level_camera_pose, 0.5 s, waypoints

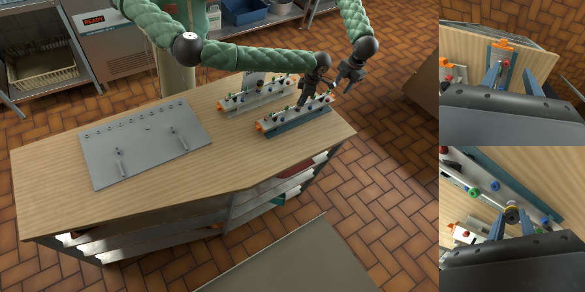R 416 820 799, 1 100 0, -23 0 -97, 31. L 604 789 866, 0 100 0, 48 0 -88, 49. Base. Camera 938, 4 84 55, 100 -5 0
R604705450501600500477500403031 L651697466500600500548500412049 B500500500

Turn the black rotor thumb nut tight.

R604705450500600500409500458000
